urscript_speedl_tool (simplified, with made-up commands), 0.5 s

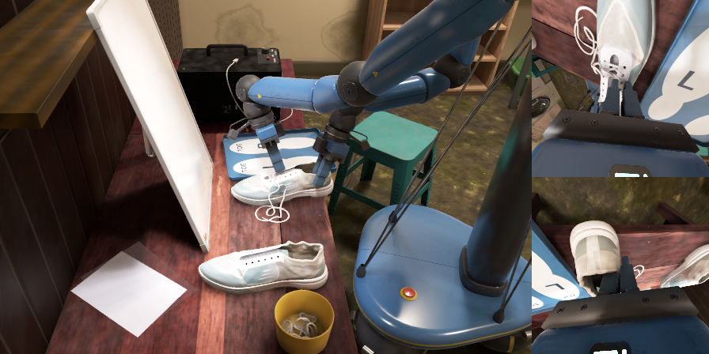R 148 767 1018, -34 89 -30, 34 -18 -92, 9. L 43 745 1052, 35 89 -27, -9 33 94, 10. Base. Camera 825, 1 60 80, 100 -1 0

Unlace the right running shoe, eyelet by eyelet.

right: speedl(in_tool([0.000, 0.000, 0.000, 0.00, 0.00, 0.00]), a=5)
right: rq_move(255)
left: speedl(in_tool([0.007, 0.003, 0.004, 0.00, 0.00, 0.00]), a=5)
left: rq_move(255)
set_base([0.000, 0.000, 0.000])
